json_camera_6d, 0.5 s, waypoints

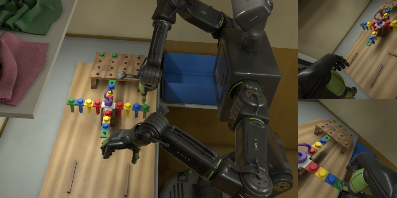R -20 -13 1495, -8 73 68, 3 -68 73, 23, tips 15 20 125, 15 73 126, 6 43 67, -10 41 60, -22 40 55. L -82 178 1179, -6 75 66, 89 35 -31, 66, tips 15 -6 124, 21 -87 125, 4 -87 125, -13 -87 121, -27 -87 110. Base. Camera 1161, 6 -74 -67
{"right": {"position": [-0.020, -0.013, 1.495], "rotation": [-0.996, -0.077, -0.033, 0.029, -0.682, 0.731], "gripper": 0.023, "thumb": [0.015, 0.020, 0.125], "index": [0.015, 0.073, 0.126], "middle": [0.006, 0.043, 0.067], "ring": [-0.010, 0.041, 0.060], "little": [-0.022, 0.040, 0.055]}, "left": {"position": [-0.082, 0.178, 1.179], "rotation": [0.461, -0.568, 0.682, 0.886, 0.347, -0.309], "gripper": 0.066, "thumb": [0.015, -0.006, 0.124], "index": [0.021, -0.087, 0.125], "middle": [0.004, -0.087, 0.125], "ring": [-0.013, -0.087, 0.121], "little": [-0.027, -0.087, 0.110]}, "base": [0.000, 0.000, 0.000]}

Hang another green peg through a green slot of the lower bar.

{"right": {"position": [-0.078, -0.108, 1.612], "rotation": [-0.868, 0.287, -0.405, -0.491, -0.617, 0.615], "gripper": 0.022, "thumb": [0.015, 0.021, 0.125], "index": [0.015, 0.073, 0.126], "middle": [0.006, 0.043, 0.074], "ring": [-0.010, 0.040, 0.066], "little": [-0.021, 0.040, 0.059]}, "left": {"position": [-0.082, 0.177, 1.179], "rotation": [0.460, -0.568, 0.683, 0.886, 0.347, -0.309], "gripper": 0.066, "thumb": [0.015, -0.006, 0.125], "index": [0.021, -0.087, 0.125], "middle": [0.004, -0.087, 0.125], "ring": [-0.013, -0.087, 0.121], "little": [-0.027, -0.090, 0.109]}, "base": [0.000, 0.000, 0.000]}
